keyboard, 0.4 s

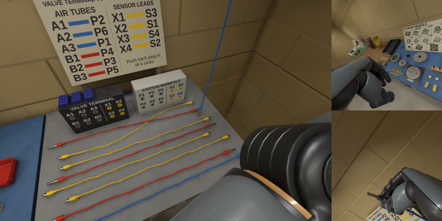R 192 -59 530, -100 5 -4, -4 4 100, 6, tips 15 35 124, 24 56 126, 6 59 125, -14 43 56. L -542 105 -217, -1 100 0, 99 1 -14, 22, tips 16 -28 124, 25 -66 124, 6 -66 124, -13 -40 66. Base. Head -35 48. Camera 614, 0 74 67, 100 0 0

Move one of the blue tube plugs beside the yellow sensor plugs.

R> d7 f1 w3 x6
